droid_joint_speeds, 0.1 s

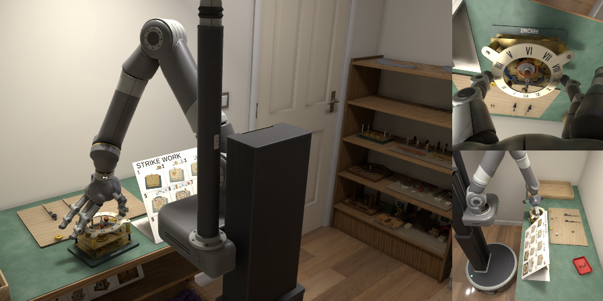R joints -16 27 12 130 -39 18 -44, 478 189 111, 20 3 -98, -14 99 0, 137, tips 0 -82 176, 30 125 156, 0 79 179, -30 126 155. Torso joints 850. Base. Camera -746 699 842, 71 -61 -35, -65 -76 3

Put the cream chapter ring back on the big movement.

[-0.05, 0.04, -0.06, 0.00, -0.03, -0.06, 0.06, 0.19, 0.000, 0.000, 0.000, 0.000, 0.000, 0.000, 0.000, 0.000, 0.000, 0.000, 0.000, 0.000, 0.000, 0.000, 0.000, 0.00]
